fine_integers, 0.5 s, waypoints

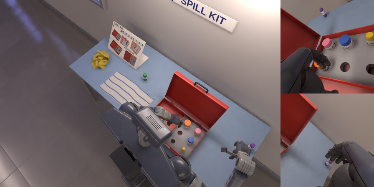R 405 -358 1231, 0 0 -100, 97 26 0, 70, tips 15 4 124, 21 89 126, 4 89 125, -12 90 122, -28 92 108. L 337 21 971, 2 -4 -100, -69 72 -5, 58, tips 15 -11 124, 24 -83 125, 7 -83 126, -10 -40 66, -22 -39 59. Base. Camera -109 -190 2393, 27 37 -89, 76 -65 -4
40453,-35791,123083,-19133,-24905,-5,6953,1513,439,12448,2101,8876,12554,410,8907,12534,-1243,8999,12165,-2768,9180,10831,33719,2125,97069,-11709,29121,-752,5753,1497,-1062,12405,2384,-8296,12518,661,-8334,12555,-988,-4002,6626,-2164,-3877,5931,0,0,0

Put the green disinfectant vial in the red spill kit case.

40448,-35715,123114,-19140,-24913,19,6953,1518,472,12447,2098,8896,12553,407,8888,12532,-1246,8980,12165,-2755,9188,10858,39565,20403,97072,-13706,28310,-412,5719,1503,-1065,12407,2381,-8316,12519,655,-8294,12552,-995,-4000,6567,-2141,-3872,5931,-17,-5,1
